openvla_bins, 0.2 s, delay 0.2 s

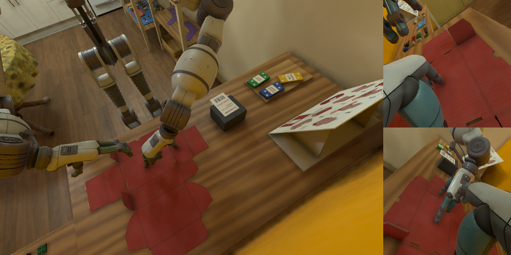R -309 130 616, 22 55 81, 92 -40 3, 119, tips 22 -44 131, 30 159 131, 6 160 132. L -130 121 733, 13 52 84, 83 -52 19, 86, tips 21 13 150, 21 -131 152, 9 -54 93. Base. Camera 688, -11 -51 -85

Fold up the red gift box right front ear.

128 128 128 128 128 128 255 128 134 131 128 123 133 128 122 133 133 119 119 129 129 128 156 125 119 131 127 135 131 128 128 128 128 128 128
